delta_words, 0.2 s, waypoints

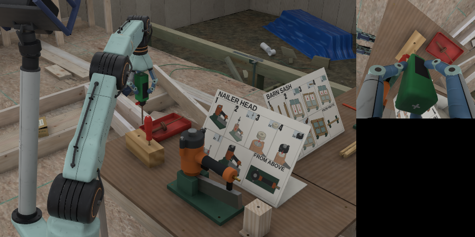R -146 689 1511, 0 100 1, 72 0 69, 41, tips 0 -27 145, 26 14 146, -25 15 146. Base. Camera 971, 0 48 88, 100 1 0

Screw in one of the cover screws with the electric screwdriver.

R right 41 up 21 near 17 cw 6 close 14t500528485i462480474m538479473 B500500500
